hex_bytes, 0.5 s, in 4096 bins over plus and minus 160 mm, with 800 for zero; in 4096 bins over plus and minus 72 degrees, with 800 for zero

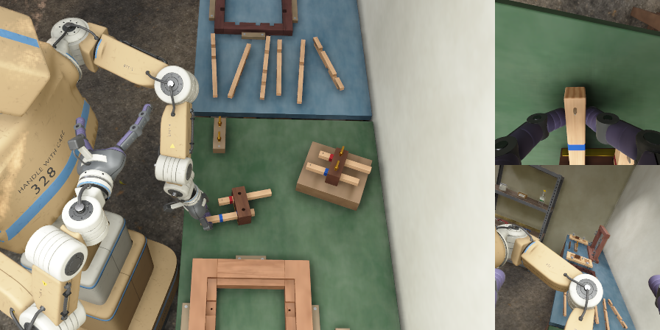R -234 888 644, 5 10 99, 94 -34 -2, 126, tips 0 -74 146, 0 74 147. L -69 1468 708, 29 96 2, -22 4 98, 11, tips 0 12 145, 0 -15 146. Base. Camera 1495, 3 85 52, 100 -3 0

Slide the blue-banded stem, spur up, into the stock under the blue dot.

8008008008008008000008008008008008008007D680080E800800800FFF8008F488180065A900800800800
